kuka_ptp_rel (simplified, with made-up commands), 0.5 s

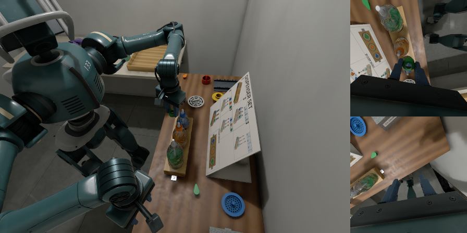R joints 92 45 -78 91 -88 103 50, 499 -238 1105, 0 1 -100, -8 -100 -1, 52. L joints 98 39 -88 110 -82 94 149, 413 131 1080, 0 0 -100, -97 22 0, 30. Torso joints 453. Base. Camera 661 -300 1624, -32 57 -76, 90 43 -5

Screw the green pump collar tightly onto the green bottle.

R: PTP_REL {A1 0.03, A2 -0.02, A3 0.02, A4 0.12, A5 0.01, A6 0.05, A7 0.14}
L: PTP_REL {A1 1.33, A2 -20.71, A3 0.34, A4 -21.82, A5 0.55, A6 1.10, A7 5.54}
L: GRIP(26.6)
